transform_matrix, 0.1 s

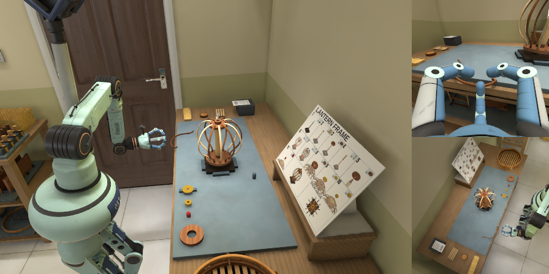R 270 456 76, 97 23 0, 20 -84 -51, 25, tips 0 -20 132, 18 10 132, -18 11 133. Base. Camera 438 -853 851, 4 85 -52, 100 -7 -5
matrix: 0.113 0.196 0.974 0.270 -0.494 -0.839 0.226 0.456 0.862 -0.507 0.002 0.076; gripper: 0.025; thumb: 0.000 -0.020 0.132; index: 0.018 0.010 0.132; middle: -0.018 0.011 0.133
base: 0.000 0.000 0.000

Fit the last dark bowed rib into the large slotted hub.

matrix: 0.113 0.196 0.974 0.270 -0.494 -0.840 0.226 0.456 0.862 -0.506 0.002 0.063; gripper: 0.026; index: 0.019 0.011 0.132
